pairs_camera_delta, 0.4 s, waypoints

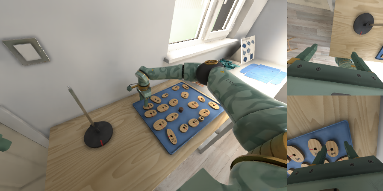R 0 43 649, 0 73 68, -47 -60 65, 56. L -364 128 190, 0 74 67, 88 -31 35, 110. Base. Head -28 42. Camera 521, 0 -74 -67

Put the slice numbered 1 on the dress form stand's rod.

R: position x=+6 y=-1 z=-2 rotation rx=-0.3 ry=+11.0 rz=+9.8 grip=+30 | L: position x=+0 y=+0 z=+0 | base forward=+0 left=+0 turn_left=+0.0
